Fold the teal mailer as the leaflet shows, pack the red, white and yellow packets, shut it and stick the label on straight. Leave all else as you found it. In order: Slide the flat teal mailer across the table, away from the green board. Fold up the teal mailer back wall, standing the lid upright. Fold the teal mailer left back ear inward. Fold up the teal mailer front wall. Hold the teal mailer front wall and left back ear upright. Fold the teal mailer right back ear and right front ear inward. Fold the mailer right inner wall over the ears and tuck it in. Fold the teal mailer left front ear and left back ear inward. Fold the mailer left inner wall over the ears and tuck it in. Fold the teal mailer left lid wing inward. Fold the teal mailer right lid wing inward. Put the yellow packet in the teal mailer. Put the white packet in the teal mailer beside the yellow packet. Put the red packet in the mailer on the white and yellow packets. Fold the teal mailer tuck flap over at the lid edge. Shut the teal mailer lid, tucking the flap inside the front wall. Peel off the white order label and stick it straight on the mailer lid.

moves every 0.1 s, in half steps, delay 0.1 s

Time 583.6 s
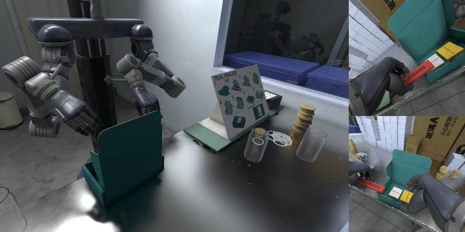C528 R436580381540586531574489433042t515518624i521575625m504575625r487576621l472578609e372606412 L473596412507599492434511574023t515474625i522435626m504436626r488437622l473440609e502584484

B501445501
B501450501
B500456501
B500463501
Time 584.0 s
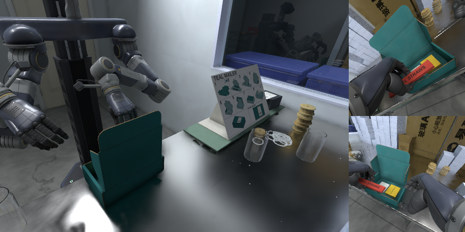C528 R418580364540586531574489434042t515518624i521575625m504575625r487576621l472578609e354606395 L455596395508599492434511574023t515474625i522435626m504436626r488437622l473440609e484584467

B500472501
B500481500
B500490500
hold
